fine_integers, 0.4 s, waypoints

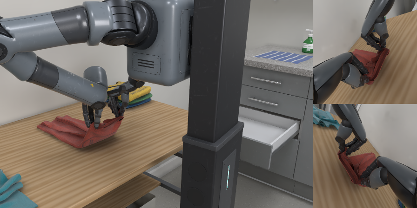R 301 -40 904, 2 -1 -100, 93 36 1, 0, tips 15 43 124, 24 56 126, 6 59 124, -13 49 121. L 309 81 901, 0 -1 -100, -83 56 0, 0, tips 14 -39 123, 24 -52 125, 6 -54 125, -13 -48 121. Base. Camera -498 900 1394, 52 -78 -34, -83 -56 2
30053,-4042,90413,17610,25761,-19,0,1509,4309,12364,2421,5567,12635,560,5947,12410,-1276,4935,12129,30872,8119,90142,14701,-27706,63,0,1443,-3907,12296,2391,-5214,12534,560,-5415,12536,-1261,-4752,12059,0,0,0

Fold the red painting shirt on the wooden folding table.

30125,-4071,90467,17602,25755,-41,0,2379,8400,9912,2124,2594,11142,560,4826,11878,-1264,5001,12134,31016,8122,90245,14708,-27714,37,0,2275,-7782,10095,2194,-2544,11137,560,-3928,11703,-1213,-4741,12053,0,0,-1
